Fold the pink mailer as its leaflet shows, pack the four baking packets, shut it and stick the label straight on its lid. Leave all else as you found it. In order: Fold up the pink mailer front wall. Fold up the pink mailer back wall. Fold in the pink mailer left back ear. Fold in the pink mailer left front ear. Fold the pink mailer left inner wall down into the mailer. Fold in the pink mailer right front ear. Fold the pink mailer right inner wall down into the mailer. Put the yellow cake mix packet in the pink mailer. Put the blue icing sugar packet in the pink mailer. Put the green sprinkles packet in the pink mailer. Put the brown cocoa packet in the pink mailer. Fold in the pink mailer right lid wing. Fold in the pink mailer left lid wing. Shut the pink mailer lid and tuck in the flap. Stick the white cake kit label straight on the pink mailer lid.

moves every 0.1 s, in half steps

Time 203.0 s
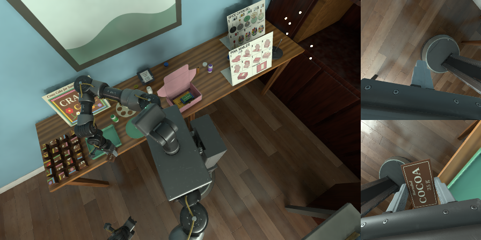C566 R370765307507597477403512521056e359679381 L411763215490597524562487577000e450682149

R543492443497478497500
R518496476
hold
hold
hold
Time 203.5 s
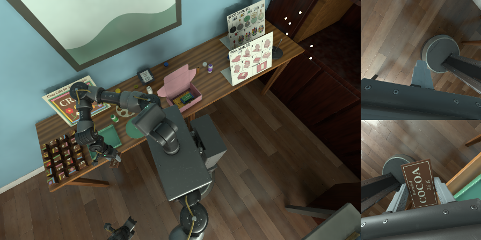C566 R375764300511597477402514511056e356679373 L411763215490597524562487577000e450682149

R500500500
hold
L500502497
hold
L499500499
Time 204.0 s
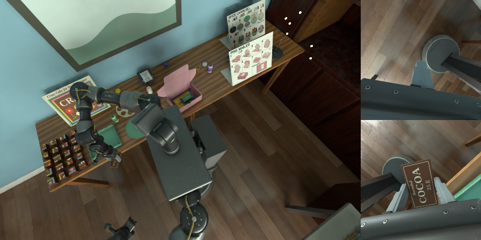C566 R375764300511597477402514511056e356679373 L411764215490597524562487577000e450682149

hold
hold
hold
R500496500 L500496500
R500484500e500480500 L500484500e497478500
R500466500e500464500 L500468500e497464500
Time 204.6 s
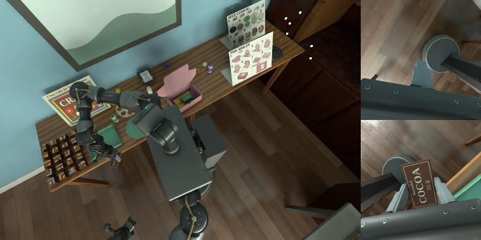C566 R375763300511597477402514511056e356678373 L411763214490597524562487577000e450681149

R500450500e500448500 L501450501e500448500
R501448501e501452501 L503448500e500452500
R501454501e501456501 L503454500e500458500
R501462501e500464500 L500462500e500464500
R500462500e500462500 L500462500e500462500
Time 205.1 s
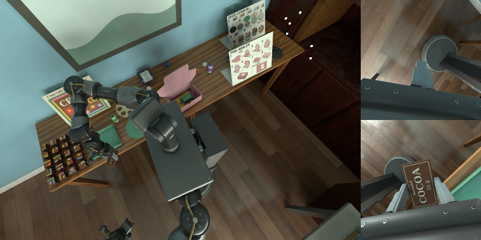C566 R375751300511597477402513511056e356667373 L411751215490597524562487577000e451670149

R500464500e500464500 L499464499e500462500
R500476500e499472499 L500478500e499474499
Le497488500
hold
R500502500
